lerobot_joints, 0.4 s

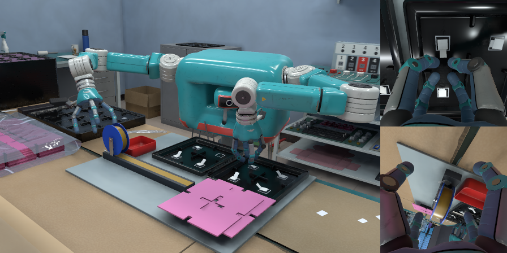R joints 70 82 -55 106 110 -63 -106, 506 -282 858, 23 48 -84, -81 57 11, 109, tips 0 -61 123, 61 0 123, 0 61 123, -61 0 123. L joints 82 61 -65 120 103 -97 23, 362 206 808, -21 4 -98, -56 81 16, 22, tips 0 18 123, 18 0 123, 0 -17 123, -18 0 123. Torso joints 273. Base. Camera 1293 535 1219, -82 -48 -31, -51 86 2
{"right_j1.pos": 69.7, "right_j2.pos": 82.4, "right_j3.pos": -54.8, "right_j4.pos": 106.4, "right_j5.pos": 109.6, "right_j6.pos": -62.6, "right_j7.pos": -105.7, "right_grip.pos": 87, "right_thumb_x.pos": 0.0, "right_thumb_y.pos": -61.4, "right_thumb_z.pos": 123.0, "right_index_x.pos": 61.3, "right_index_y.pos": 0.0, "right_index_z.pos": 123.2, "right_middle_x.pos": 0.0, "right_middle_y.pos": 61.3, "right_middle_z.pos": 123.0, "right_ring_x.pos": -61.3, "right_ring_y.pos": 0.0, "right_ring_z.pos": 123.1, "left_j1.pos": 81.8, "left_j2.pos": 60.5, "left_j3.pos": -65.0, "left_j4.pos": 120.4, "left_j5.pos": 103.3, "left_j6.pos": -96.5, "left_j7.pos": 23.1, "left_grip.pos": 17, "left_thumb_x.pos": 0.0, "left_thumb_y.pos": 17.8, "left_thumb_z.pos": 122.9, "left_index_x.pos": 17.6, "left_index_y.pos": 0.0, "left_index_z.pos": 123.3, "left_middle_x.pos": 0.0, "left_middle_y.pos": -17.4, "left_middle_z.pos": 122.9, "left_ring_x.pos": -17.7, "left_ring_y.pos": 0.0, "left_ring_z.pos": 122.8, "t1.pos": 273.0, "forward.pos": 0.0, "left.pos": 0.0, "turn_left.pos": 0.0}

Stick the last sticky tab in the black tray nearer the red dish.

{"right_j1.pos": 61.7, "right_j2.pos": 81.7, "right_j3.pos": -48.1, "right_j4.pos": 105.1, "right_j5.pos": 119.4, "right_j6.pos": -53.1, "right_j7.pos": -122.1, "right_grip.pos": 87, "right_thumb_x.pos": 0.0, "right_thumb_y.pos": -61.5, "right_thumb_z.pos": 123.0, "right_index_x.pos": 62.1, "right_index_y.pos": 0.0, "right_index_z.pos": 122.8, "right_middle_x.pos": 0.0, "right_middle_y.pos": 62.0, "right_middle_z.pos": 122.7, "right_ring_x.pos": -61.2, "right_ring_y.pos": 0.0, "right_ring_z.pos": 122.7, "left_j1.pos": 81.8, "left_j2.pos": 60.6, "left_j3.pos": -65.0, "left_j4.pos": 120.4, "left_j5.pos": 103.3, "left_j6.pos": -96.6, "left_j7.pos": 23.1, "left_grip.pos": 17, "left_thumb_x.pos": 0.0, "left_thumb_y.pos": 18.0, "left_thumb_z.pos": 122.8, "left_index_x.pos": 17.1, "left_index_y.pos": 0.0, "left_index_z.pos": 122.6, "left_middle_x.pos": 0.0, "left_middle_y.pos": -17.8, "left_middle_z.pos": 123.0, "left_ring_x.pos": -18.0, "left_ring_y.pos": 0.0, "left_ring_z.pos": 122.9, "t1.pos": 273.0, "forward.pos": 0.0, "left.pos": 0.0, "turn_left.pos": 0.0}
